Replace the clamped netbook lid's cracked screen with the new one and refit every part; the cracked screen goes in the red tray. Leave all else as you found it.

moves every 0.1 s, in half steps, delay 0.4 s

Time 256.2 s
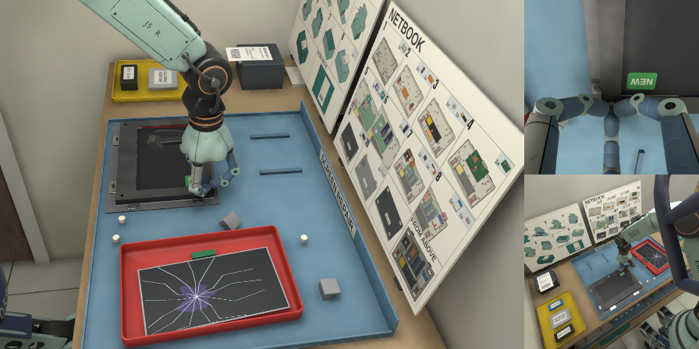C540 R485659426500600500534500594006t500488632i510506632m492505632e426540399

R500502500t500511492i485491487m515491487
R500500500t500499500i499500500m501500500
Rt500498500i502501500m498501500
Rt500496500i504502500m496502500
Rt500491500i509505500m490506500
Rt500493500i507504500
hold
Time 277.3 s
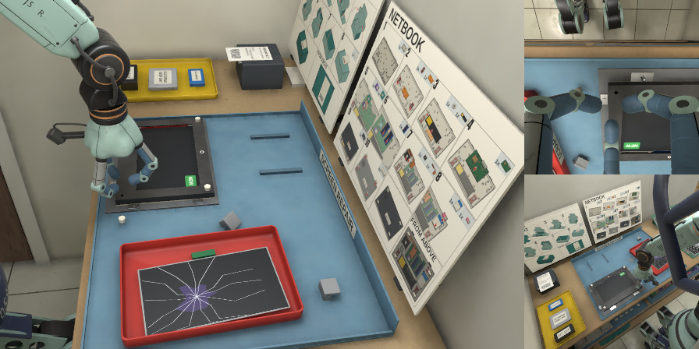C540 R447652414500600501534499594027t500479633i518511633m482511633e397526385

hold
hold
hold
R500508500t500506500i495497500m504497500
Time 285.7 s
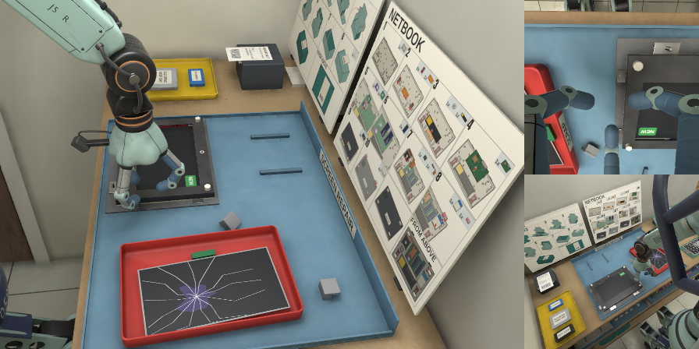C540 R458652413500600500534500594044t500470633i526515633m475515633e404528388

R610502443499500494500
R610502443
R611502445500500496500
R611502445500502496500
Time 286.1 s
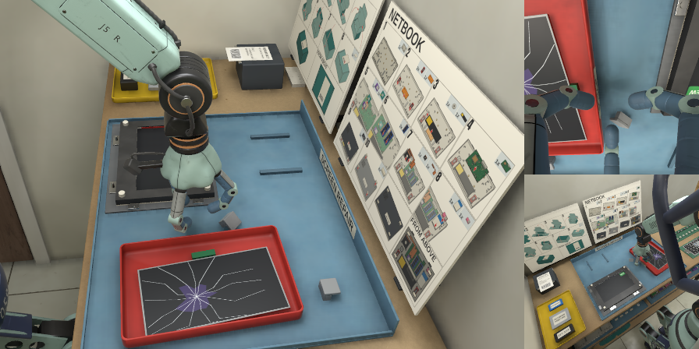C540 R482652401502600501534499594044t500470633i526515633m475515633e418533389

R611502445499502494500
R609504446
R602514449500500496500
R588524456500500496500
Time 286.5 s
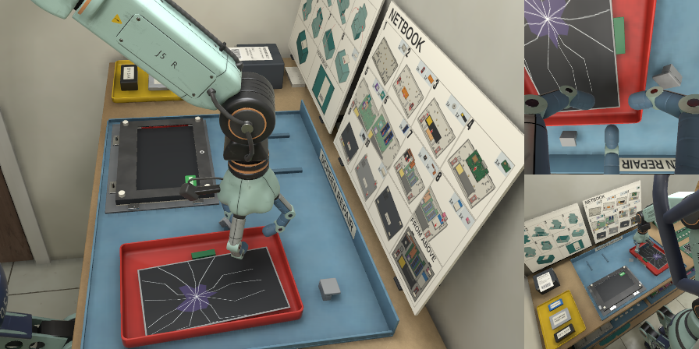C540 R508652387505600501534497594044t500470633i526515633m475515633e433542386

R551536473
R518542491
R503528501
hold
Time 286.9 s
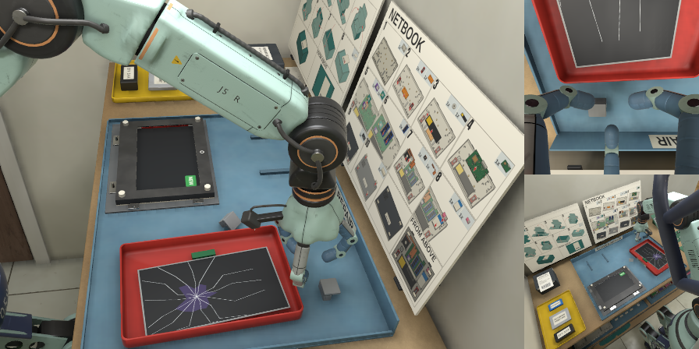C540 R532653375507600502534496594044t500470633i526515633m475515633e448556380

hold
hold
R498508501t500507500i495498500m504497500
R498516501500502500500
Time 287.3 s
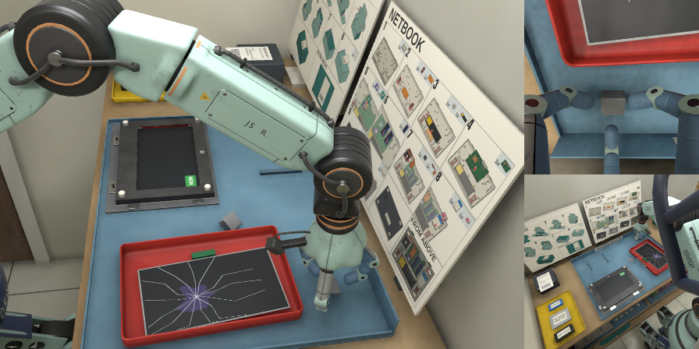C540 R539660371508600501534496594044t500470633i526515633m475515633e454563378

Ri495497500m504497500
R500504500t500503500i495497500m505498500
Rt500498500i500500499m505498500
Ri500500499m505498500
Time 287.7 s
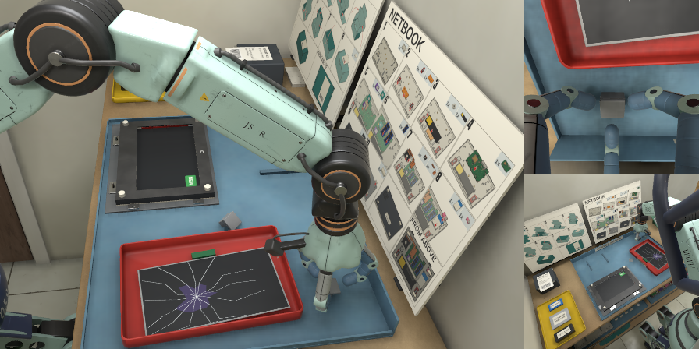C540 R538661371508600501534496594039t500473633i524514633m476514633e454563378

Rt500500499i498498498m501499499
Rt500505497i491494496m506496496
Rt500509496i487492493m510494493
R500500500t500510495i486492492m512493492
